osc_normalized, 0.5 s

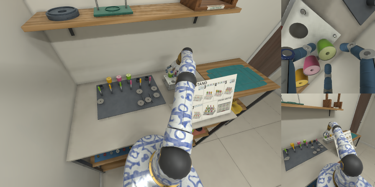R 711 -314 115, 35 8 -93, 92 16 36, 61, tips 0 -39 147, 33 19 146, -33 19 146. Base. Head -14 50. Camera 15 133 764, 62 -15 -77, -23 -97 0

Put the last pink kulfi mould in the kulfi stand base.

[0.064, 0.513, 0.271, -0.003, -0.008, 0.073, 0.03, 0.000, 0.000, 0.000, 0.000, 0.000, 0.000, 0.000, 0.000, 0.000, 0.000, 0.000, 0.000, 0.000, 0.000]
